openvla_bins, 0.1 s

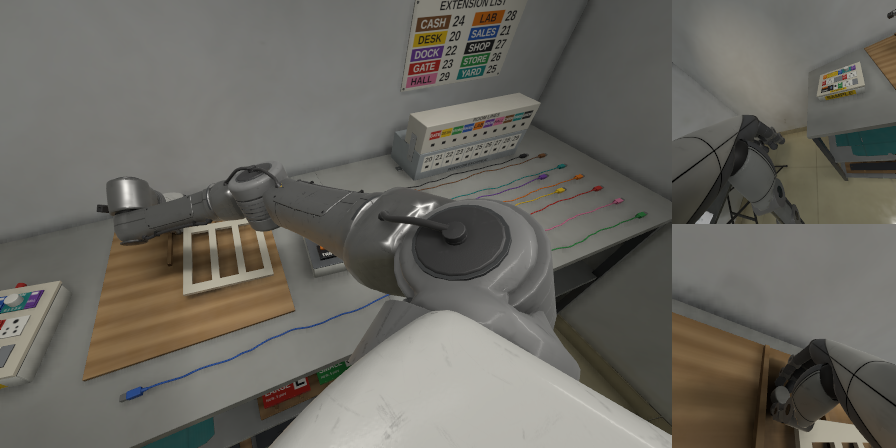R -462 5 850, 0 70 72, 4 -72 70, 22, tips 16 32 134, 26 70 135, 7 70 135, -11 43 71. L -621 454 21, 0 70 72, 79 44 -42, 104, tips 9 10 133, 25 -112 135, 6 -113 135, -11 -113 131. Base. Head -52 46. Camera 641, 0 -70 -72

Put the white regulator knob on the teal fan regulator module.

128 128 128 128 128 128 53 128 128 128 128 128 128 128 128 128 128 128 128 128 128 128 128 128 128 255 128 128 128 128 128 128 128 128 128 128 128 128 128 128 128 128 128
